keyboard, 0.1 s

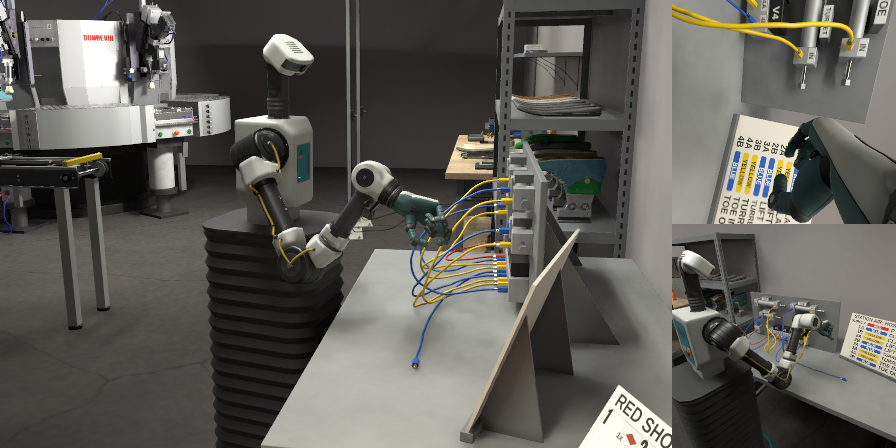R 214 405 1526, 23 64 -73, 94 5 34, 13, tips 18 27 106, 17 66 108, 6 43 74, -10 40 66, -21 39 59. Base. Camera 651, 0 22 97, 100 1 0

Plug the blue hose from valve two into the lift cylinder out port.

> a6 f17 s11 k1 e4
